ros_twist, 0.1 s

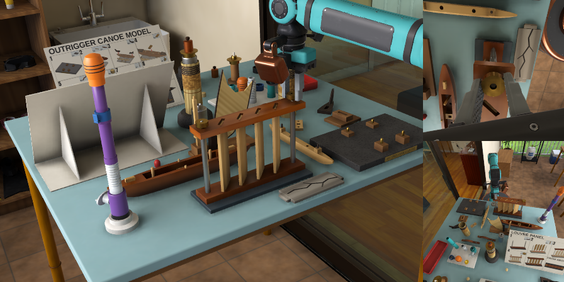R 529 315 223, 0 0 -100, -80 -60 0, 29. Camera -693 697 724, 89 -12 -44, -17 -98 -7

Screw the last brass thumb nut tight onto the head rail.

twist: {linear: {x: 0.000, y: -0.001, z: 0.000}, angular: {x: 0.00, y: 0.00, z: -2.04}}
gripper: {position: 0.000}
